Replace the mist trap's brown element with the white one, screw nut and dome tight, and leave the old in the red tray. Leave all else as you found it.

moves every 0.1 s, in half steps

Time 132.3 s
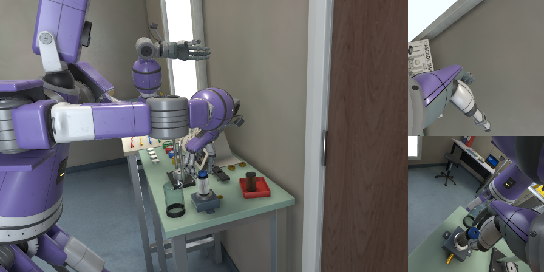C516 R486586453499600501412500452034t515522624i524571626m506571625r490540566e470530405 L495491539595497469470472409096t515512623i521394624m504394625r487393622e428558546

R502500498497410497500
R502498498498448498500e497478522
hold
hold
hold
Rt500504500i500495500m500496500
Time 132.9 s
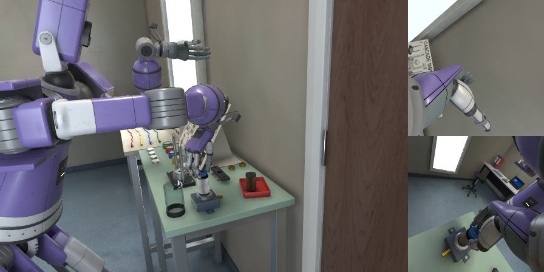C516 R486586453500600500432500427034t515522624i524571626m506571625r490540566e469526410 L495491539595497469470472409096t515512623i521394624m504394625r487393622e428558546

R500500500t500509500i500494500m500490500
R500500500500502500500t500510500i500494500m500493500
R500500500500504500500t500500501i500494500m500495500
R500502500498516500500t501506498i499496499m500497498
R500502500500532500500t503522492i498489496m499489495r500500498
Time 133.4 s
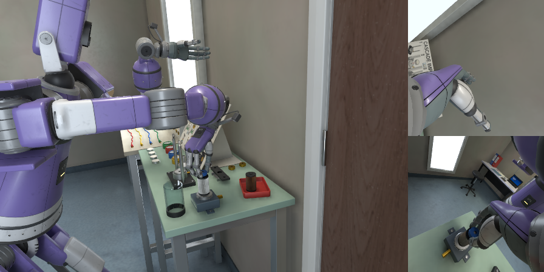C516 R486586453500600500428500431022t514527625i524564626m506564626r490540566e469527410 L495491539595497469470472409096t515512623i521394624m504394625r487393622e428558546

R500500500500564500500t504529489i498488495m499487494r500500497
R500500500500594500500i498488495
R500500500500608500500t504530488i498485495m500485494r500500497e512512429
R498500498502610500500t504533486i497483494m499483493r500500497
R500500498502610500500t505537483i497481493m499481491e507506397
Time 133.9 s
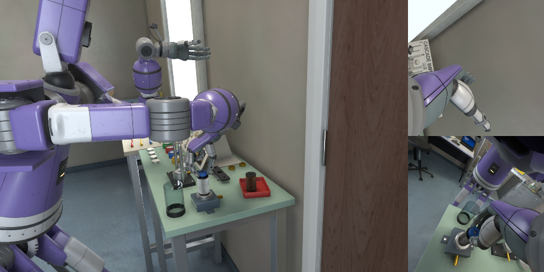C516 R486586453501600500400500494019t514529624i524563625m506563625r490540562e472530396 L495491539595497469469472409096t515512623i521394624m504394625r487393622e428558546

R500500498500612500500t506538482r500500497
R500500500500610500500t505537483m500482491e492498392
R500500500502612500500t505535485i496483494m500483492r500501497
R500500498502610500500t505533486i496484495m500484493e480478399
R500500498500608498500t504531487i496485495m500485493
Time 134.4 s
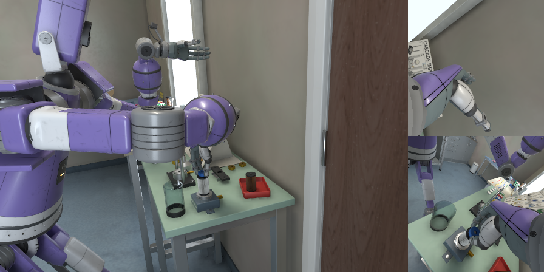C516 R486586453500600499452500587018t514530624i524563625m506563625r490541557e469529368 L495491539595497469469472409096t515512623i521394624m504394625r487393622e428558546

R500500500500594498500t504528489i497485495m499486494r500501499e483440447
R500500500502576498500t504526490i497486495m499487494
R500500498502568500500t503524492i498488496m500488495r500501499e490432490
R500500500500564500500r500501499e494444501
R498502500500562500500t502523492e497484497
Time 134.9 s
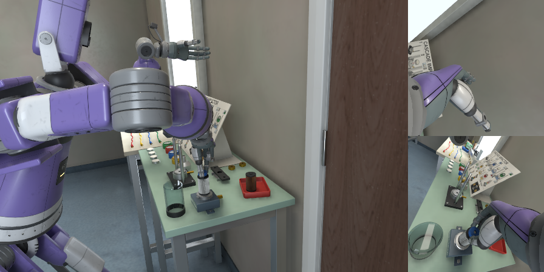C516 R486586453500600500523500597019t515529624i524563626m506563625r490543556e466513361 L495491539595497469470472409096t515512623i521394624m504394625r487393622e428558546

R498502500500562500500e500528490
R498502500500568502500t504525491
R500502500500582502500t504528490i497486495m499486494
R500500500500592500500t505528489m499485493
R500500500500580498500t505529488
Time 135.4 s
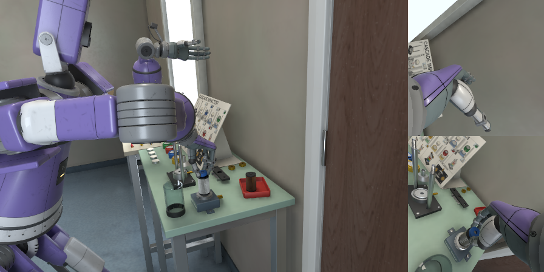C516 R486586453500600500579500561019t513529624i524563625m506564625r490543556e468520364 L495491539595497469470472409096t515512623i521394624m504394625r487393622e428558546

R500500500498560500500
R500500498498552500500m499485493
R500500500498548500500t505527490m499486494e511502543
R500500500500548500500t504521493i498489496m499489495
R500500498500548500500
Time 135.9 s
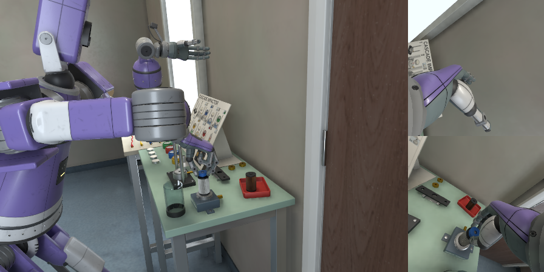C516 R486586453500600500599500516019t514529624i524563625m506563625r490543556e471523375 L495491539595497469470472409096t515512623i521394624m504394625r487393622e428558546

R500500498500548502500t505524492i498488496m500488495
R500500500498548502500t505526490i498487495m500487494e506506544
R500500498498548500500t506531487i497485494m500485493
R500500498500546500500m499484493
R498500498500546500500t508532486i497485494m499483492e501502541
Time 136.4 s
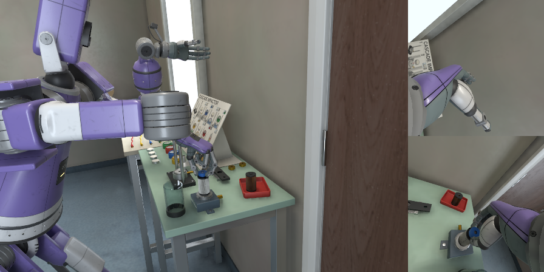C516 R486586453500600500596500473019t512529624i524562625m507564625r490543556e472526386 L495491539595497469470472409096t515512623i521394624m504394625r487393622e428558546

R498500498500546500500t509533486e501484543
R498500498498534500500e499478531
R498500498498524502500t511531487i497485495e499482522
R498500498500518502500
R498500498500516500500t513529488i497486495m498483492e499488512
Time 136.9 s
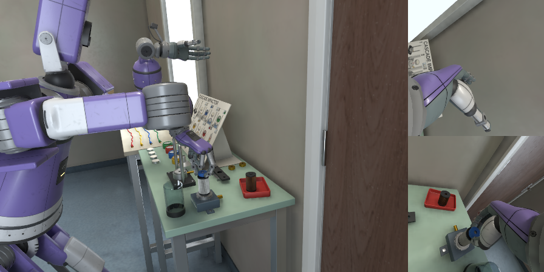C516 R486586453500600500584500446018t510530623i525563625m507563625r490543556e472522394 L495491539595497469470472409096t515512623i521394624m504394625r487393622e428558546

R500500500500516500500t513528489m499486494e498484516
R500500500500516500500t513527490i496486495
R502500500500516500500t513526490m499488495e499496514
R502500502500516500500t513525491
R502500502500516500500t514525491i497487495m499489495e497492512
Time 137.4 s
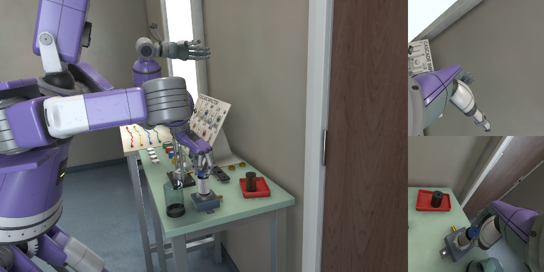C516 R486586453501600500576499435018t510530623i524563625m506562625r490543556e472520397 L495491539595497469470472409096t515512623i521394624m504394625r487393622e428558546

R500500500500498500500t515525491e500500498
hold
hold
hold
hold
Rt511520494i498489497m500492497
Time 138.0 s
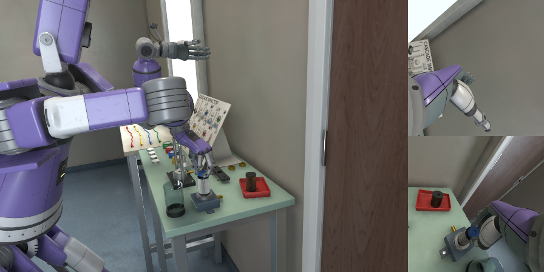C516 R486586453501600500577499436019t512529624i524564625m506562625r490543556e472520397 L495491539595497469470472409096t515512623i521394624m504394625r487393622e428558546

Rt504507499i499496499m500497499
Rt500499500i500501500m500501500
Rt500499500i500501500m500501500
Rt501499500i500502500m500502500
Rt501498500i500502500m500502500
Rt502495500i500506500m500506500r500499502
R500498500500498500500t503489500i499511500m500511500r500499505
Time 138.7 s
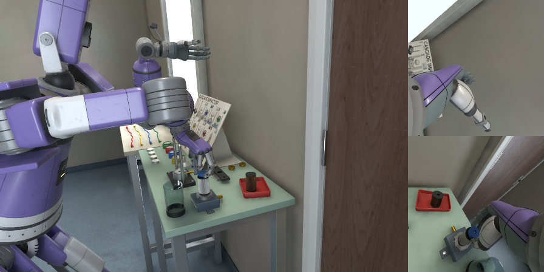C516 R486586453501600500577499436025t511526624i525567625m506565625r490543556e472520397 L495491539595497469470472409096t515512623i521394624m504394625r487393622e428558546

R500480500500486500500t503486500i499515500m500515500r500497506
R500460500502470502500t502484500i499517500m500517500r500498506
R495452497502444502500t501485500i500516500m500516500r500499505
R487454495500420500500t501490500i500509500r500500504e494452425
R472472490500406500500e491464414
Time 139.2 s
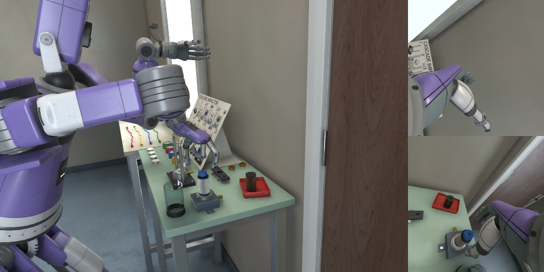C516 R485577452500600500595500470072t514504624i524591626m506590625r490540565e471512387 L495491539595497469469472409096t515512623i521394624m504394625r487393622e428558546

R460490485500402500500m500502500e485480402 Le501500504
R453500483500400500500e480496399
R453496483500402500500e473496400
R453502481500402502500e467502400
R453502483500402502500e465500408
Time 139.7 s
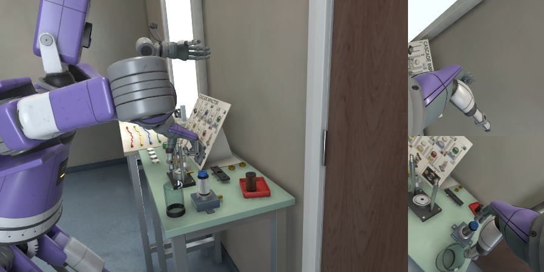C516 R473576448500600499582500558075t515502624i524591626m506592625r490540566e466510361 L495491539595497469469472409096t515512623i521394624m504394625r487393622e428558546

R454502484502402502500e465496427
R458506484502406502500e469488446 Le500500498
R470516489502414502500
R483526494500422502500
R494526499500436502500
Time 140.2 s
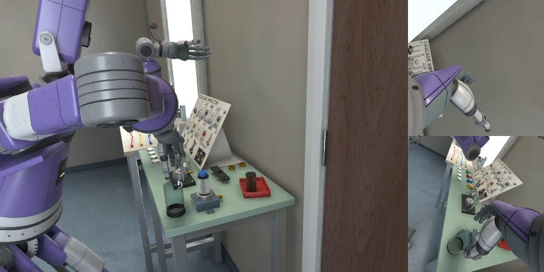C516 R463578445500600500519500598075t515502624i524591626m506592625r490540566e460508350 L495491539595497469469472409096t515512623i521394624m504394625r487393622e428558546

R498528500502448500500
R500520500502466500500
R500510498
hold
hold
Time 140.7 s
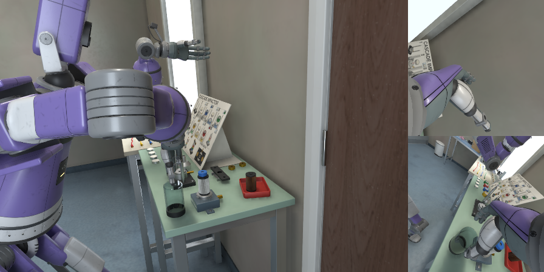C516 R463583444500600500487500599075t515502624i524591626m506592625r490540566e461513350 L495491539595497469470472409096t515512623i521394624m504394625r487393622e428558546

hold
R500502500
R500512498
R500526498
R502538498
R500544500
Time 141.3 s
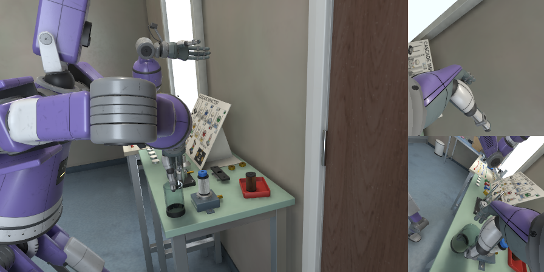C516 R463589444500600500487500599075t515502624i524591626m506592625r490540566e462516351 L495491539595497469470472409096t515512623i521394624m504394625r487393622e428558546

R500538500e506514508
R500526500
R500516498
R500510500
R500506500
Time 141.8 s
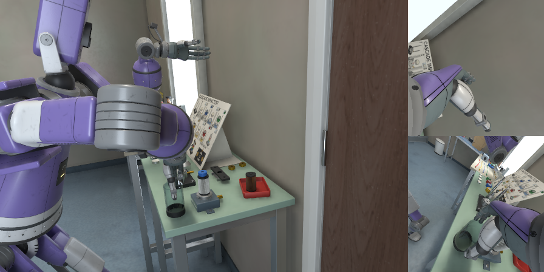C516 R463594444500600500487500599075t515502624i524591626m506592625r490540566e463519352 L495491539595497469470472409096t515512623i521394624m504394625r487393622e428558546

hold
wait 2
Rt500507500i500495500m500494500
Rt500512500i500490500m500489500
Rt500513500i500489500m500488500
Rt500512500i500489500m500488500
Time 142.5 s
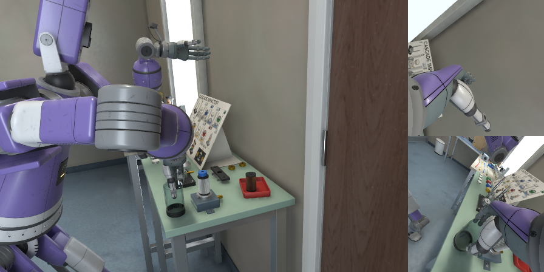C516 R463595444500600500487500599054t515512624i524582626m506581625r490540566e463519352 L495491539595497469470472409096t515512623i521394624m504394625r487393622e428558546

Rt500501500i500499500m500499500
R500496500500498500500t501514498i499495499m500495498r500500498
R500476500500490500500t502528495i499489498m500489497r500500497
R502450500498476500500t502534492i499484498m500485496r500500497
R502424500498450500500i499484498r500500497 L500500500
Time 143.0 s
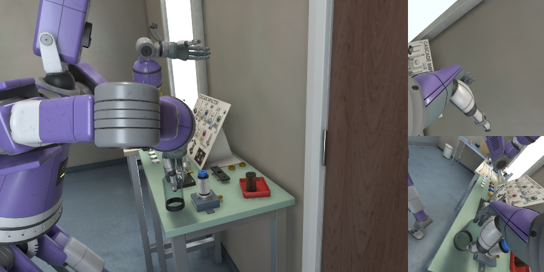C516 R463589444500600500478500598051t515515624i524581625m506580625r490540563e463518352 L495491539595497469470472409096t515512623i521394624m504394625r487393622e428558546

R502406500500426500500t503534491i498481497m499481495r500500497
R502396502500412500500r500500497e519488541
R505398503500408502500r500500497e527482563
R515410507500404502500e530478585
R526430512500406502500t502535491r500501498e529484599
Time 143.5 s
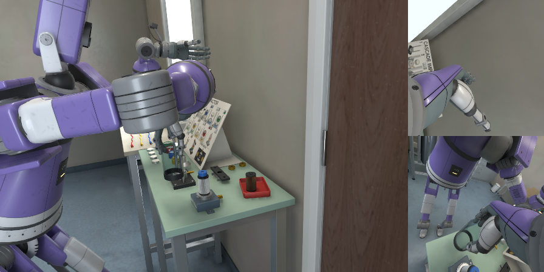C516 R465562445500600500412500547050t515515624i523580625m505580625r490540558e468514364 L495491539595497469470472409096t515512623i521394624m504394625r487393622e428558546

R539448517500406500500e525484614
R551468520498406500500e519490625
R562484524498406498500r500501499e509494631
R568496526498406498500e495478632
R562508524498412498500e476446626 Le500500498
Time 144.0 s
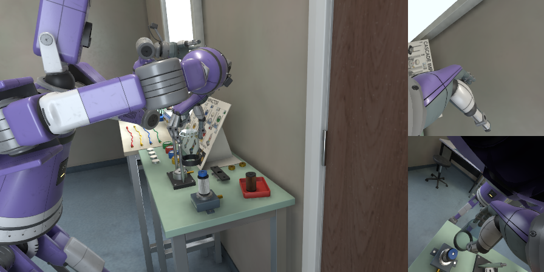C516 R480556451499600501407499462050t515515624i523580625m505580625r490542557e471511396 L495491539595497469470472409096t515512623i521394624m504394625r487393622e428558546

R549516519498420498500r500501499e467438609
R533524509497438497500e474468572
R518526502499456496500
R506520499499476496500
R502508498498492498500
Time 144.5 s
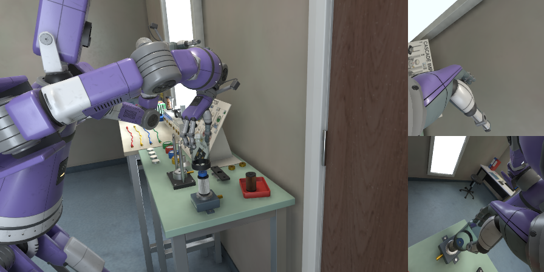C516 R486561453499600500431500428050t515515624i523580625m505580625r490543556e466504412 L495491539595497469470472409096t515512623i521394624m504394625r487393622e428558546

hold
hold
hold
hold
R500516502
R502534502e509532496
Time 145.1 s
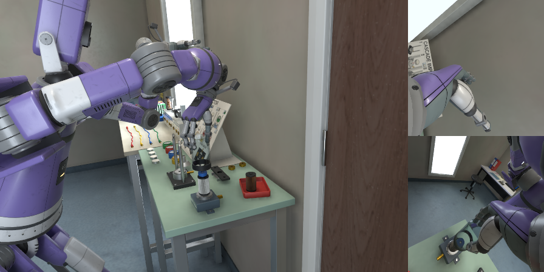C516 R486562453500600500431500428050t515515624i523580625m505580625r490543556e466505412 L495491539595497469470472409096t515512623i521394624m504394625r487393622e428558546

R502556500e513552495
R502568500e514566493
R500576500e512570494
R500572500t501535491m501483496e507568495
R500558500e503556497
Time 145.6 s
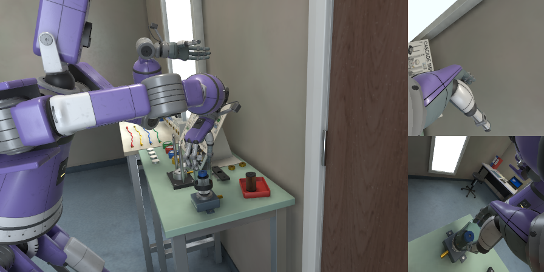C516 R486580453500600500431500428050t515515624i523580625m506580625r490543556e469521411 L495491539595497469470472409096t515512623i521394624m504394625r487393622e428558546

R500544500e500542498
R500526500
R498514500500502500500
R500508500500514500500
R500508500500530500500
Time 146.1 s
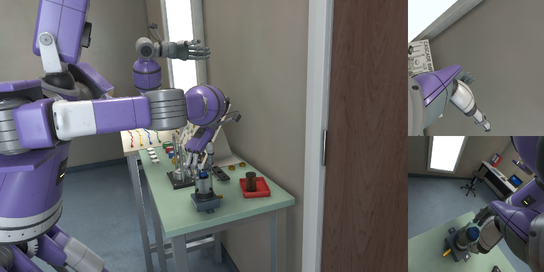C516 R486586453500600500428500430050t513515624i524580625m507580625r490543556e469527411 L495491539595497469470472409096t515512623i521394624m504394625r487393622e428558546

R500508500502562500500
R500508500502592500500t505535491e511516453
R500508500500606500500e511514433
R500508500500608500500e511514414
R500508498500610500500e507514397
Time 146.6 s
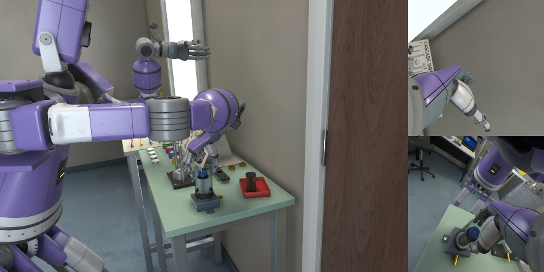C516 R486586453501600500400501492050t514515624i524580625m507580625r490543556e472530397 L495491539595497469469472409096t515512623i521394624m504394625r487393622e428558546

R500508498502608500500e500510391
R500508498502608500500e492504390
R500508498502608500500e485498392
R500508498502610500500t505535491m499482496e480488397
R500508500502608502500e478472415
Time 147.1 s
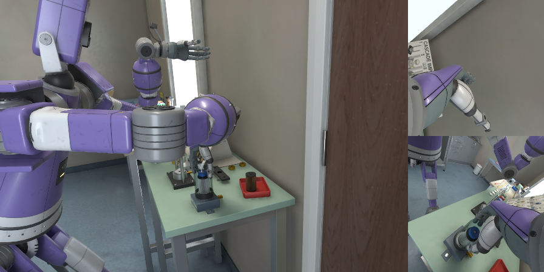C516 R486586453501600500447501585050t514515624i524580625m507580625r490543556e470529369 L495491539595497469469472409096t515512623i521394624m504394625r487393622e428558546

R498508500502598502500
R498508500500584500500
R498508500500576500500
R498508500500574502500
R496508499502570502500e497476497
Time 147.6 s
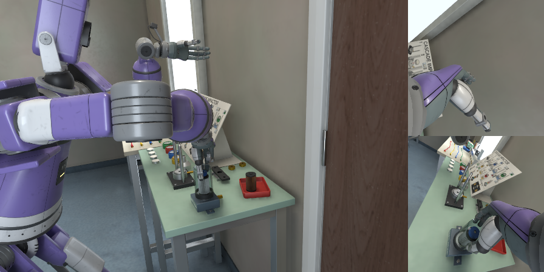C516 R486586453500600499523501597050t516514624i524580625m506579625r490543556e466517360 L495491539595497469469472409096t515512623i521394624m504394625r487393622e428558546

R496508499500570500500e502506502
R498508500500582500500e508524512
R498508502500590500500e514526530
R498506502500600500500e520524550
R500506502500606500500
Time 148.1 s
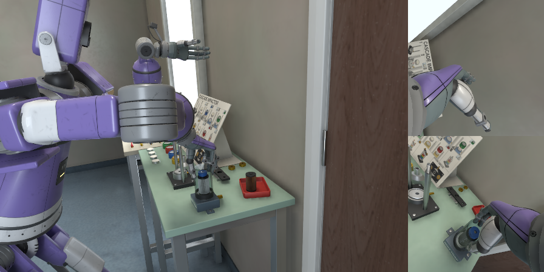C516 R486586453500600500584500555050t515514624i524580625m506580625r490543556e469520366 L495490539595497469470472409096t515512623i521394624m504394625r487393622e428558546

R500506502500608500500e523522589
R500506502500608500500
R500506502500610500500e512524601
R500506502498606500500e504498599
R500506502498576500500e500480574
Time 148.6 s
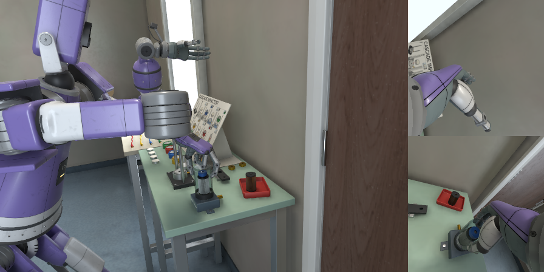C516 R486586453500600501591501459050t514514624i524580625m506580625r490543556e472524390 L495491539595497469470472409096t515512623i521394624m504394625r487393622e428558546

R500506502498534500500
hold
hold
R500500500500500500500
hold
hold
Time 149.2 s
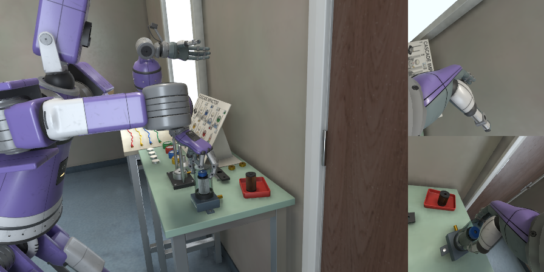C516 R486586453500600500584500446050t514515624i524580625m506580625r490543556e472523394 L495491539595497469470472409096t515512623i521394624m504394625r487393622e428558546

hold
hold
R500500500
Rt505535490m500482495
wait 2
R500504500t503522496i499489499m500489498
R502506502t500504500i500498500m500498500
R502506502500498500500t500499500i500501500m500501500
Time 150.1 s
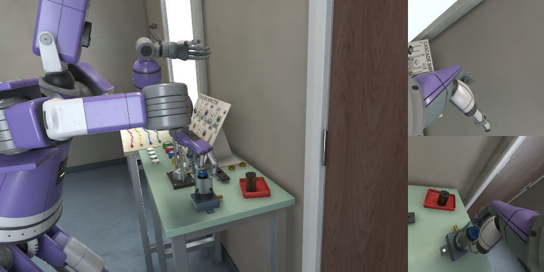C516 R486586453500600500584500446052t515514624i524581625m506580625r490543556e472523394 L495491539595497469470472409096t515512623i521394624m504394625r487393622e428558546

R500506502500496502500t500499500i500502500m500502500
R500502500500488502500t500499500i500502500m500502500
R500498498500472500500t500498500i500502500m500502500
R500496498500440500500t500494500i500505500m500505500r500499503
R500498498500410500500t500496500i500503500m500503500r500498506e496474427
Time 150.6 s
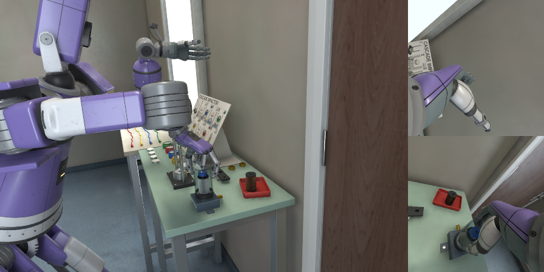C516 R486587453500600500592500461058t515511624i524584625m506583626r490543556e472521388 L495491539595497469470472409096t515512623i521394624m504394625r487393622e428558546

R500500498500396500500t500498500i500500499m500501500r500497507
R500498500502394500500t500501500i500498500m500499500r500499506e484482408
R500498500502394500500r500500504
R500500500500396500500m500499500e478482425
R500502500500404500500
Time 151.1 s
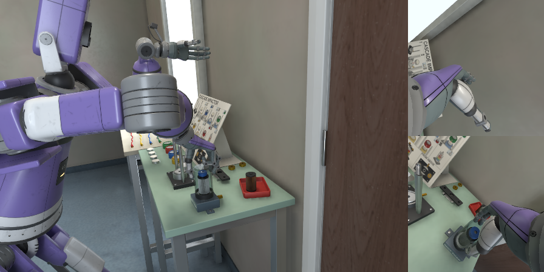C516 R486587453500600499580501560061t515508624i524585625m506585626r490540565e468516366 L495491539595497469469472409096t515512623i521394624m504394625r487393622e428558546

R500500500502414500500r500500501e484462470
R500500498502422502500
R502496498502430502500
R504498501502440500500e501512496
R503500503502440498500e505560487
